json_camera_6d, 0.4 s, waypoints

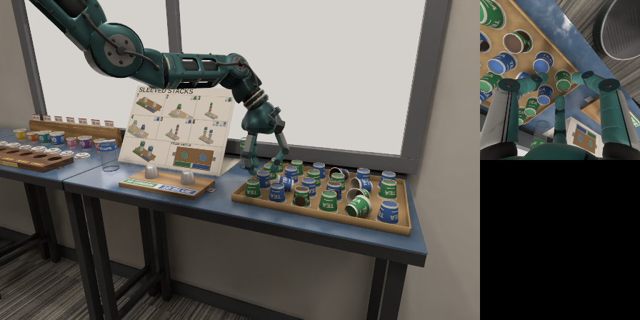R 53 16 774, 0 95 31, -99 -4 15, 45, tips 0 -31 153, 27 16 152, -27 15 152. Base. Camera 356, -1 -95 -31
{"arm": {"position": [0.053, 0.016, 0.774], "rotation": [-0.153, 0.303, -0.940, -0.988, -0.044, 0.147], "gripper": 0.045, "thumb": [0.000, -0.031, 0.153], "index": [0.027, 0.016, 0.152], "middle": [-0.027, 0.015, 0.152]}, "base": [0.000, 0.000, 0.000]}

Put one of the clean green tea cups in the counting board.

{"arm": {"position": [0.035, 0.036, 0.808], "rotation": [0.156, 0.305, -0.940, -0.988, 0.055, -0.146], "gripper": 0.045, "thumb": [0.000, -0.031, 0.153], "index": [0.027, 0.016, 0.152], "middle": [-0.027, 0.015, 0.152]}, "base": [0.000, 0.000, 0.000]}
